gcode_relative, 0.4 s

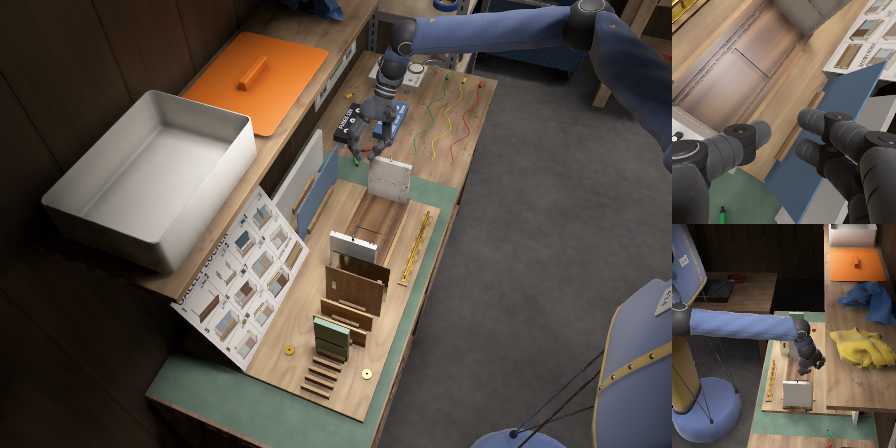R 882 -443 254, 7 49 -87, 74 56 38, 22, tips 0 -23 176, 15 21 178, -15 21 178. Base. Camera 467 570 1332, 28 -54 -79, -90 -44 -1

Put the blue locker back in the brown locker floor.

G91 G1 X30.0 Y18.6 Z-9.7 A6.5 B9.0 C-11.0 S22.3
M100 (base) 0.1 0.1 0.1
